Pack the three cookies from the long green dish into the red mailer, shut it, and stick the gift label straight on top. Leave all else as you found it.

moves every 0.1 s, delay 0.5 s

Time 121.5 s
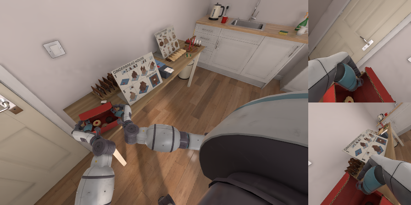C549 R435652372412521541542500591000t520548653i525573656m509556579e581645309 L394652347467521592594500533000t523449652i524427656m509444579e441658195

hold
hold
hold
R501502500t504514496i501482494e503500497 L500502501t501491496i503516495
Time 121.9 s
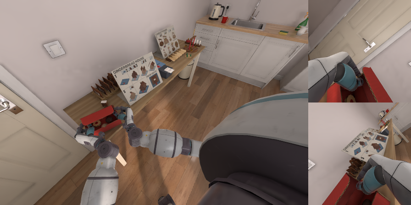C549 R436655371409515539539499592000t519548653i525573656m509556579e584648299 L395655345464515592593501536000t523449652i524428656m509444579e445659193

R502501500t503510497i501488496e503502493 L499503500t500493497i502514496
R501499501t501504499i501496499e502502492 L498503500t500494497i502512496
R500498501t500501500i501501500e500502493 Lt500494498i501510497
R500497501t500500499e500502492 L499502501t500494498i501508497
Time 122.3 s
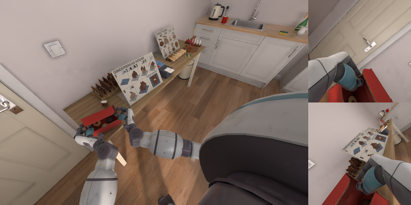C549 R437656371409515539539499592000t520547653i525571656m509556579e584649296 L394656344465515592594500535000t522449652i524429655m509444579e444659192

Ri500501500e500503490
R503499496t500499500e501504486 Li501507498
R507499489t500497500i500502499e504504480
R513499481t501493500i500505498m500499504e507506464
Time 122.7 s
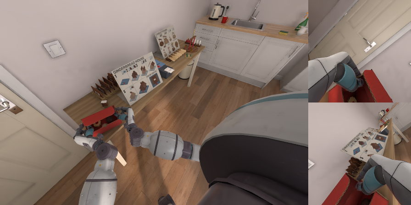C549 R437656372409516538539499592000t520546653i525572656m509556579e584650293 L394656344465515593594500535000t523451652i524431655m509444579e444659191

R520498477t502490500i499508498m500500507e512505455
R531497485498497496500i498509498m500500507e531493480
R540492499497495491500i498504500m500500508 Lt500495499i501506498
R542483514496493488500i499500500m500500507e551471532
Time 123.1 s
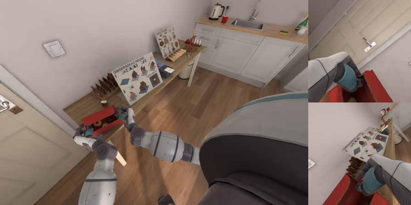C549 R438655371409516537538500593000t520545653i525575657m509556579e584652288 L393656344465515593594500535000t522451652i524431655m509444579e444659191

R536477519495493486500i500498501m500499505e543470537 Lt501494498
R522466516495492484500m500500502e533466553
R509459509496492484500m500500502e521463565
R499461503497494486500e506470560
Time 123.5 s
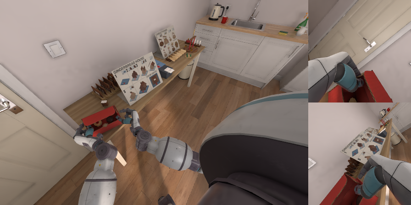C549 R449654363408521534535500594014t521535653i524583654m509555586e591652276 L394656344466515593594500535000t522451652i524431655m509444579e444659192

R493470499497497488500e493482544
R493482498498498493500e491492525
Re496497510
hold
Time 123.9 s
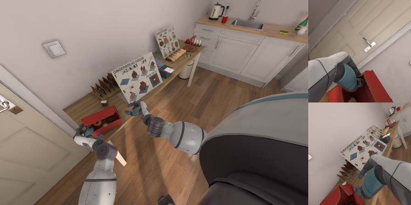C549 R461643369412541523525500597014t521534653i523582655m509554592e609640291 L393656344466515593594500535000t523451652i525431655m509444579e443659191

hold
hold
hold
hold
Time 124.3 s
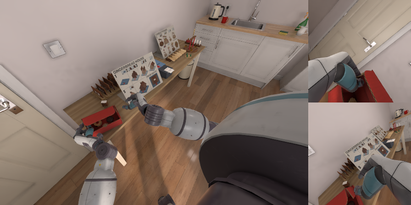C549 R460632368417553518521500598014t521534653i523582655m509555593e609631310 L394656344465515593594500535000t523451652i525431655m509444579e444658191

R499501501
hold
hold
hold
R489497493500501499500
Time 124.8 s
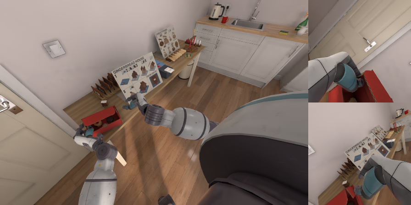C549 R460632368417553517521500598014t521534653i523582655m509555593e609631310 L394656344466515593594500535000t523451652i525431655m509444579e444659191

R477496486500502497500e469517501
R464497478499502497500e454525499
R457501473499502496500e445528494
R453504471499502496500e440529490
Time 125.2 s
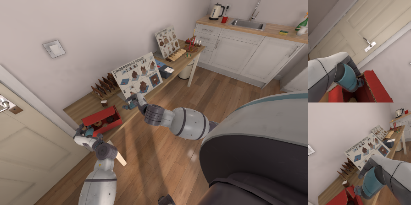C549 R460632368417553517521500598014t521534653i523582655m509555593e609631310 L394656344466515593594500535000t523451652i525431655m509444579e444659191

R453503471500502497500e440525489
R455504472e444521488
R460504474500501498500e451516488
R473507482e468509490
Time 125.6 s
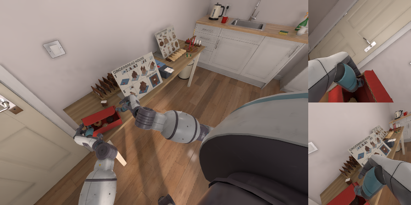C549 R449632362419556519523500597014t521534653i523582655m509555593e597637310 L394656344465516593594500535000t524451652i525431655m509444579e444658191

R486512490499500499500e487504492 Lt499495499i500504499
R496516496e501502493 Lt500498500i500501500
R500515497e506501494 Lt500501500i500499500
R501511499e506501497
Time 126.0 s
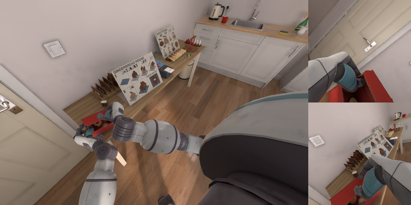C549 R430633350422559521526500597014t521534653i523582655m509555593e573648305 L394656344465516593594500535000t524451652i525431655m509444579e444658191

R501505500 L500500500i500499500
L503499496t500501500i500499500
R500500500i499500500 L507498489t500503500i500497500
L512498480t499508500i499492499m500502503
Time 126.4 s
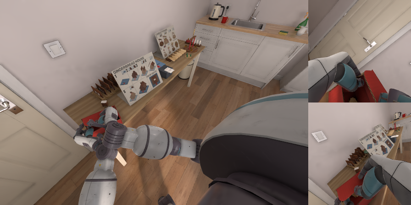C549 R424639346423560521526500597014t521534653i523582655m509555593e564651302 L393656344466515593594500535000t523451653i524430655m509444579e444659191

Ri499501500 L512498473t499511500i499490499m500501504
L499499469t499510501i499491500m500501509e497496469
L482499471500501500500m500499506e485493470
L472493480498504498500t499503500m500500504e474491475
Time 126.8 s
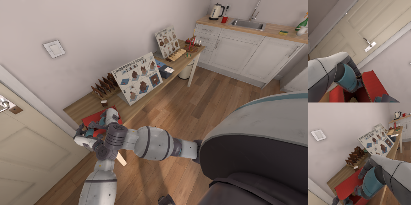C549 R425640345423560521526500597013t521534653i523581655m509555593e566651301 L395656342466516593594500535000t523453653i524429655m509444579e444659190

L472487491494508495500m500500503e467490481
L474477503490512493500m500500503e466490492
L476472511488515492500e453486500
L481469519486517491500m500500503e433478510
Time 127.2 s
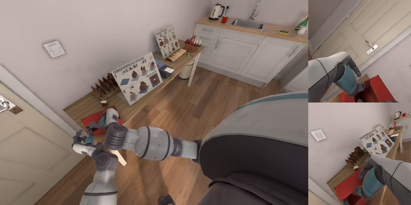C549 R424640345423560520526500597013t521534653i523582655m509555593e566651301 L396655331466516593594500535012t522464653i523419655m509446585e445658180

L485471526484518490500e421470521
L489472532482519490500m500500502e427469534
L494475538480520490500m500500502e449478549
L499478542479521490500e465483562
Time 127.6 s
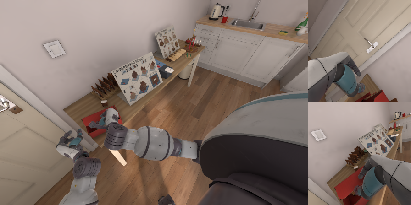C549 R424640345423560521526500597014t521534653i523582655m509555593e566651301 L385649329480527594597495522014t521466653i523418655m509445589e434654172

L505483545479522490500e466478568
L508490545478521491500
L512501546478521492500
L516512546479521493500
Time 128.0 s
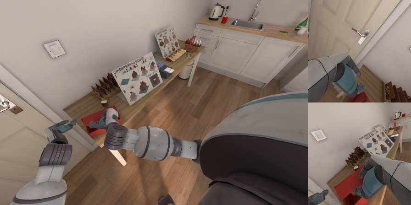C549 R425640345423560521526500597014t521534653i523582655m509555593e566651301 L381638340508549587599484499014t521466653i523418655m509445592e406644181

L522527543481520493500
L525536536483516495500
L524540525488511497500
R500500500 L519536514493507499500
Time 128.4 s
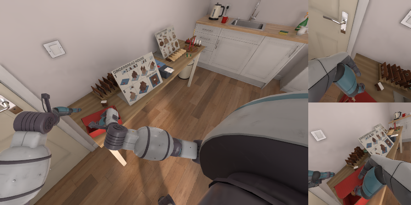C549 R424640345423560521526500597014t521534653i523582655m509555593e566651301 L385633358539568562592467478014t521466653i523418655m509446593e392635207

R500502499 L513526501e505503502
R500503499 L507514495500501501500
L502507495
L502504498
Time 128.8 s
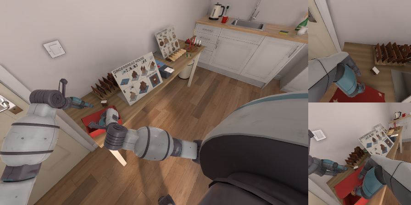C549 R424640345423561521526500597013t521534653i523582655m509555593e566651300 L395645373559575530580452465014t521466653i523418655m509445593e389626234

hold
Ri499501500
Lt500500501
Ri499502500
